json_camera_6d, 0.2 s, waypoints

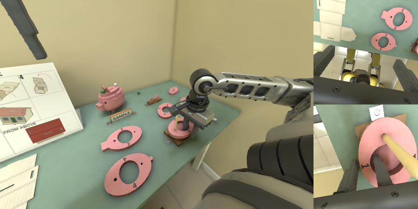R 128 107 414, 0 82 58, -60 -46 66, 29. L -213 -56 114, 0 82 57, 82 -33 47, 110. Base. Head -35 35. Camera 368, 0 -82 -57
{"right": {"position": [0.128, 0.107, 0.414], "rotation": [-0.802, 0.344, -0.488, -0.597, -0.461, 0.656], "gripper": 0.029}, "left": {"position": [-0.213, -0.056, 0.114], "rotation": [-0.574, -0.468, 0.672, 0.819, -0.329, 0.470], "gripper": 0.110}, "base": [0.000, 0.000, 0.000], "head": [-0.610, 0.610]}

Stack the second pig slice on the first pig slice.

{"right": {"position": [0.128, 0.102, 0.410], "rotation": [-0.803, 0.344, -0.487, -0.596, -0.460, 0.658], "gripper": 0.029}, "left": {"position": [-0.213, -0.056, 0.114], "rotation": [-0.574, -0.468, 0.672, 0.819, -0.329, 0.470], "gripper": 0.110}, "base": [0.000, 0.000, 0.000], "head": [-0.609, 0.609]}
